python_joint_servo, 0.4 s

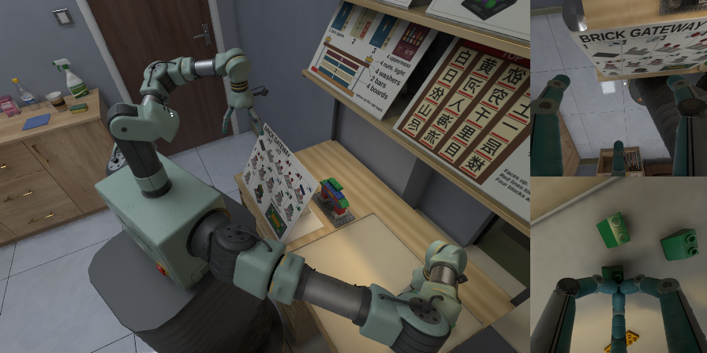R joints 69 76 -91 80 -114 80 -32, 412 -576 25, 0 0 -100, -97 -23 0, 4, tips 0 -10 133, 9 6 133, -8 5 133. L joints 112 37 -93 99 -112 120 -68, 483 181 336, 0 0 -100, 0 -100 0, 142, tips 0 82 147, 71 -41 147, -71 -41 147. Torso joints 370. Base. Camera -127 -508 944, 51 51 -70, 65 -76 -8
right.servo_j([1.200, 1.324, -1.593, 1.389, -1.984, 1.389, -0.558])
right.gripper.move(0.004)
right.move_thumb(0.000, -0.010, 0.133)
right.move_index(0.009, 0.006, 0.133)
right.move_middle(-0.008, 0.005, 0.133)
left.servo_j([1.957, 0.647, -1.624, 1.728, -1.955, 2.099, -1.192])
left.gripper.move(0.142)
left.move_thumb(0.000, 0.082, 0.147)
left.move_index(0.071, -0.041, 0.147)
left.move_middle(-0.071, -0.041, 0.147)
torso.move(0.370)
base.move(0.000, 0.000, 0.000)

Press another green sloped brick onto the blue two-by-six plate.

right.servo_j([1.304, 1.328, -1.568, 1.501, -2.072, 1.557, -0.458])
right.gripper.move(0.000)
right.move_thumb(0.000, -0.006, 0.130)
right.move_index(0.004, 0.002, 0.130)
right.move_middle(-0.004, 0.003, 0.129)
left.servo_j([1.957, 0.648, -1.624, 1.729, -1.955, 2.099, -1.193])
